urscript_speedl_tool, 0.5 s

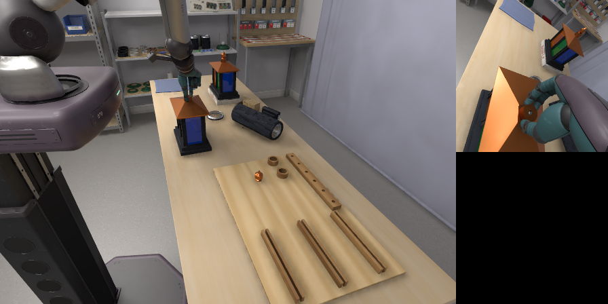R -154 372 924, 2 100 0, 4 0 100, 21, tips 16 29 124, 24 66 125, 7 65 125, -10 42 56, -22 42 51. Base. Camera 578, 0 56 83, 100 -1 0

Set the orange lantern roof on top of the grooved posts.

speedl(in_tool([0.001, 0.001, 0.024, 0.00, 0.00, 0.00]), a=5)
rq_move(238)
set_thumb([0.000, 0.000, 0.000])
set_index([0.000, 0.000, 0.000])
set_middle([0.000, 0.000, 0.000])
set_ring([0.000, 0.000, 0.000])
set_little([0.000, 0.000, 0.000])
set_base([0.000, 0.000, 0.000])
